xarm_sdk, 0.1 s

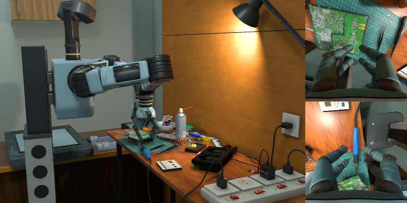R 350 -63 99, 0 -1 -100, -100 9 0, 37, tips 19 -27 131, 19 27 131, -19 27 131, -19 -27 131. L 383 115 105, 0 0 -100, 52 -85 0, 12, tips 19 14 131, 19 -14 131, -19 -14 131, -19 14 131. Base. Camera -85 -1504 517, 30 94 -17, 95 -31 -1
right.set_servo_cartesian([350.4, -62.6, 98.7, -179.9, -0.4, -95.3])
right.set_gripper_position(283)
right.move_thumb(18.6, -26.6, 131.3)
right.move_index(18.6, 26.7, 131.1)
right.move_middle(-18.6, 26.7, 131.1)
right.move_ring(-18.6, -26.5, 130.8)
left.set_servo_cartesian([383.3, 114.9, 104.7, -179.9, 0.0, 31.4])
left.set_gripper_position(89)
left.move_thumb(18.6, 14.0, 131.3)
left.move_index(18.6, -13.9, 131.2)
left.move_middle(-18.6, -13.9, 130.9)
left.move_ring(-18.6, 13.9, 130.9)
base.move(0.0, 0.0, 0.0)

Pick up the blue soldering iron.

right.set_servo_cartesian([349.4, -56.2, 91.7, -179.8, 0.0, -94.7])
right.set_gripper_position(287)
right.move_thumb(18.6, -26.8, 131.3)
right.move_index(18.6, 27.0, 131.2)
right.move_middle(-18.6, 27.0, 131.2)
right.move_ring(-18.6, -26.6, 130.8)
left.set_servo_cartesian([383.3, 114.5, 105.2, -179.9, 0.0, 31.4])
left.set_gripper_position(91)
left.move_thumb(18.6, 14.2, 131.3)
left.move_index(18.6, -13.9, 131.4)
left.move_middle(-18.6, -14.1, 131.5)
left.move_ring(-18.6, 14.1, 131.5)
base.move(-0.1, 0.0, 0.0)
